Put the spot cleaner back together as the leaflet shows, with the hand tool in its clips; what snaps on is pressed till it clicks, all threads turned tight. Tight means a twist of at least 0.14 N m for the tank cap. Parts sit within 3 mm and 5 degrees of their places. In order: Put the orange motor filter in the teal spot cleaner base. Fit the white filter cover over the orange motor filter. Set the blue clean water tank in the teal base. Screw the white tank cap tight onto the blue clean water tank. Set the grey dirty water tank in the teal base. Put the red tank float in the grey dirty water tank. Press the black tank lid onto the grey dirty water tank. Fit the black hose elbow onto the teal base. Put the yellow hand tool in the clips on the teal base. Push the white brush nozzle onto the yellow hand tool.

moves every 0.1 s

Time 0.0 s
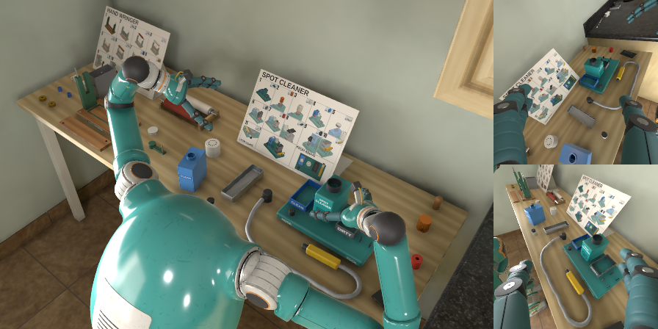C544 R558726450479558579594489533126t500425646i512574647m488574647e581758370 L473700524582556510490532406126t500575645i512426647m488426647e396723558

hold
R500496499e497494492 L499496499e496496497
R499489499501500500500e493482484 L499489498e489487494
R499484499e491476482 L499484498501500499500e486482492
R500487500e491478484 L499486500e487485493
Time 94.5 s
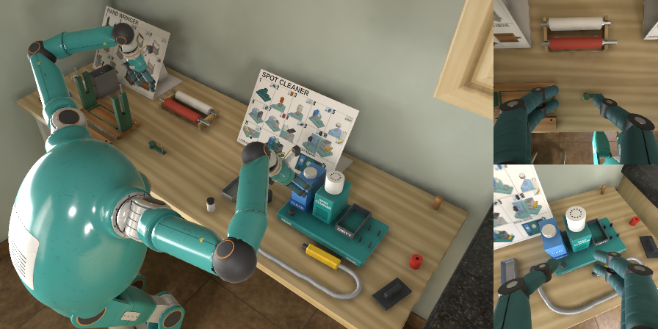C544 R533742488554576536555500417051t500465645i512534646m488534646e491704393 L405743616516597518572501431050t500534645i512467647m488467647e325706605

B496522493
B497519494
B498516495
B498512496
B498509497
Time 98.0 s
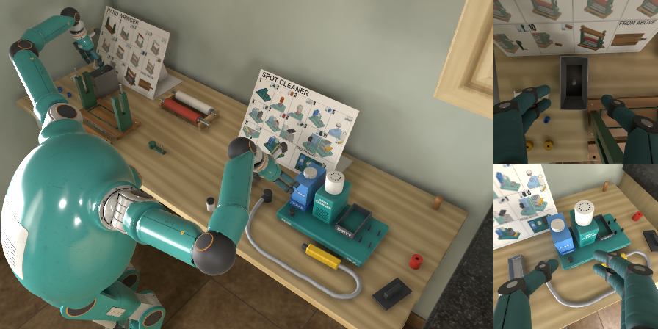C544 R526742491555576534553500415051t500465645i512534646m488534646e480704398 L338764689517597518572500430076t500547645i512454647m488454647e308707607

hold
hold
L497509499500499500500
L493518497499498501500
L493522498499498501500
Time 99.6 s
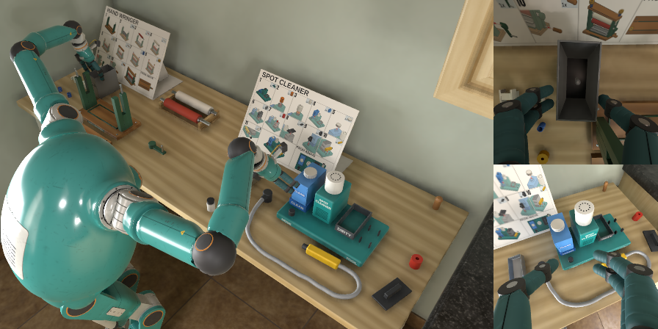C544 R526742491555576534553500415051t500465645i512534646m488534646e480704398 L336778689516597517573500432066t500542645i512459647m488459647e308708608

Lt500495500i500505500m500505500
Lt500495500i500505500m500505500
Lt500495500i500505500m500505500
Lt500495500i500505500m500505500
Li500503499m500504499
Lt500484497i500511498m500511498
Lt500474492i500519495m500519495
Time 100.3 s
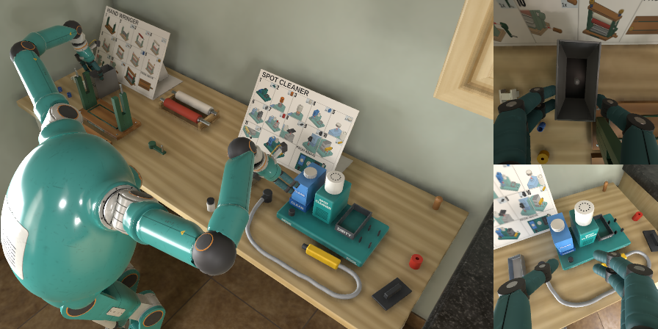C544 R526742491555576534553500415051t500465645i512534646m488534646e480704398 L336778689516597517573500432053t500536646i512465646m488465647e308708608

L500497500t500471491i500522495m500522495
L500485500t500471490i500524494m500524494
L500469500
L500457500
L500449500
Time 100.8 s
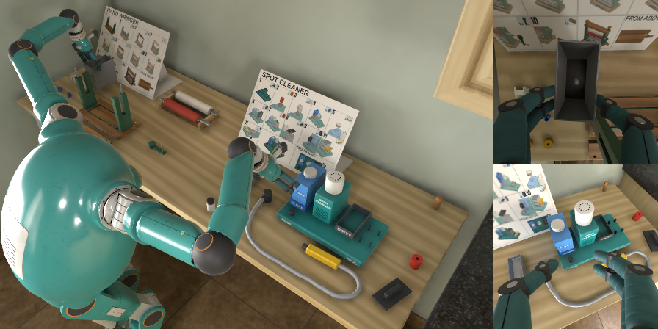C544 R526742491555576534553500415051t500465645i512534646m488534646e480704398 L336763689516597517573500432052t500534645i512465646m488465646e308707607

L500446500
L500446500500501500500
L501445500
L503446498
L506449491500501500500
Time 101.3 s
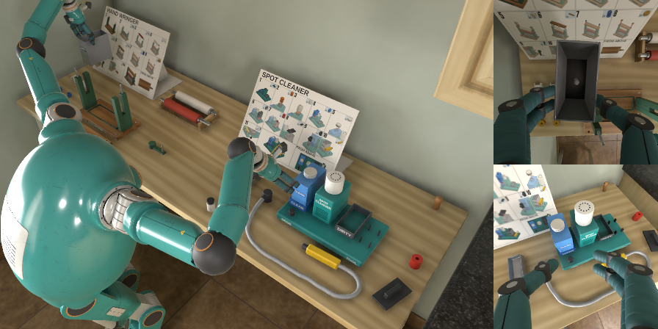C544 R526742491555576534553500415051t500465645i512534646m488534646e480704398 L337732688516597517572500431052t500534645i512465646m488465646e313706610

L509452483
L514461473500501500500
L520472464
L523483457500501500500e477497484
L524493454e475499483
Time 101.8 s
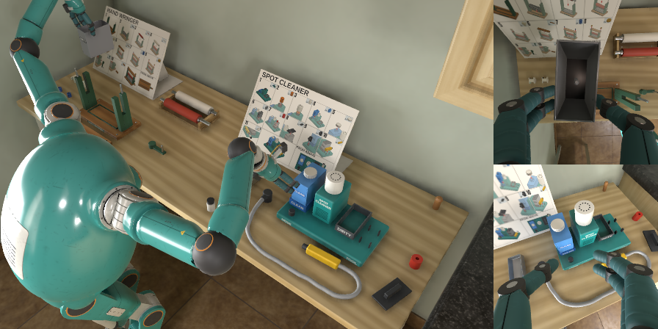C544 R526742491555576534553500415051t500465645i512534646m488534646e480705398 L345716672516597518571501430051t500534645i512465646m488465646e310704607

L525499452499501499500e477501483
L526501452
L526501452499501499500
L526501451
L526501452499501499500
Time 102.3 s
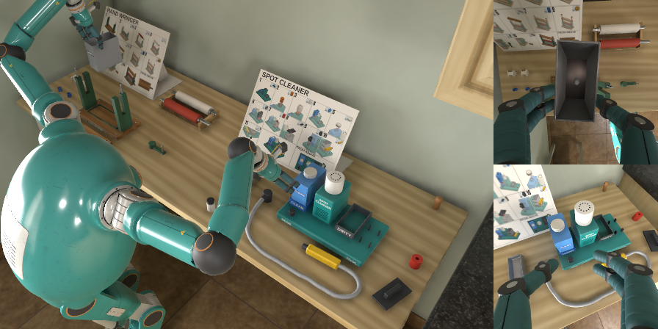C544 R526742491555576534553500415051t500465645i512534646m488534646e480704398 L358716645517597518571501429051t500534645i512465646m488465646e300704600

L526501452e496495494
L527501452499501499500e498490493
L527501452e501488494
L527501451e504488496
L526501452498502499500e507489500
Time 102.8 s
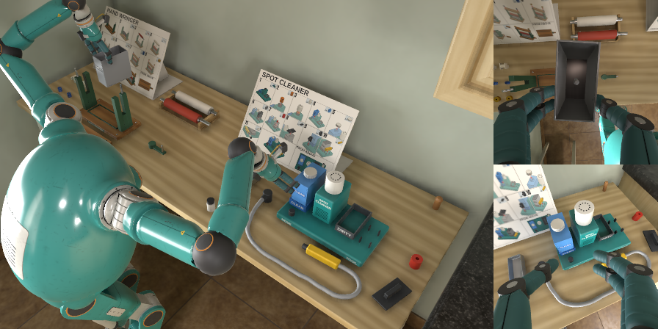C544 R526742491555576534553500415051t500465645i512534646m488534646e480705398 L373716616517597518570501428051t500534645i512465646m488465646e300699597

L524501456e511490504
L522500461e513490505
L517501469e511490502
L509501484
hold
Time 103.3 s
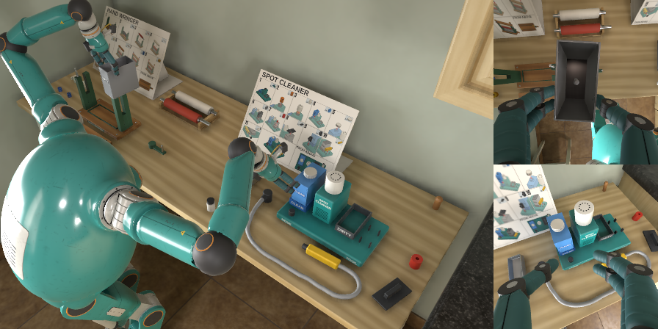C544 R526742491555576534553500415051t500465645i512534646m488534646e480704398 L382716600517597516569500427051t500534645i512465646m488465646e305694598

hold
hold
Le502504505
Le509513516
Le514518522
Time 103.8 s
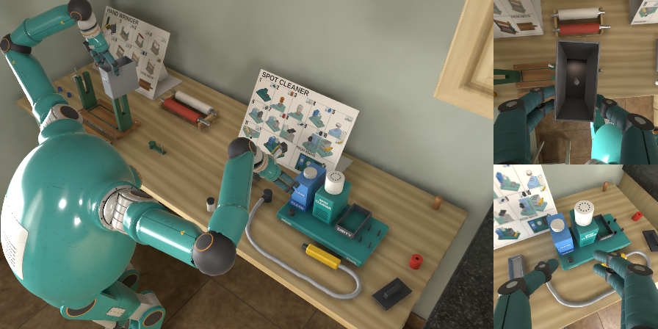C544 R526742491555576534553500415051t500465645i512534646m488534646e480704398 L382717600518597515569499427051t500534645i512465646m488465646e307697601

Le514516520
L501500500
Le507506508
hold
L500499500501501500500
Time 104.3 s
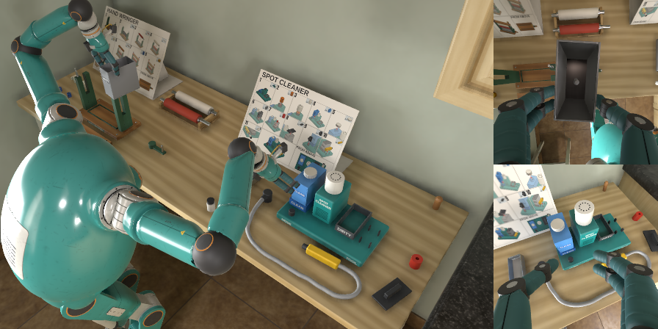C544 R526743491554577534553500415051t500465645i512534646m488534646e480704398 L382717601518597515569499427051t500534645i512465646m488465646e312702608

hold
hold
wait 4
L500499499
hold
Le500498501
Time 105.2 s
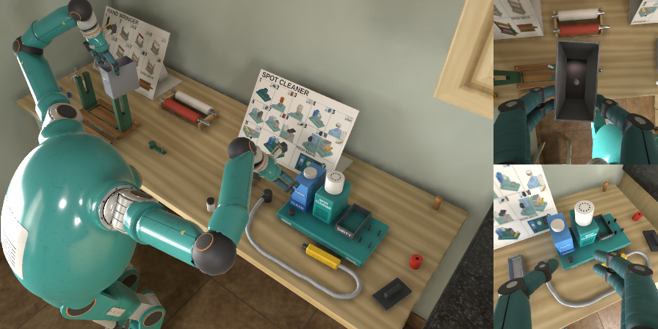C544 R526742491555576534553500415051t500465645i512534646m488534646e480704398 L382716600518597516568500427051t500534645i512465646m488465646e313702608

hold
L503499494e505497502
L513500476e518491506
L523500458e533483511
L530498443501501500500e549474512
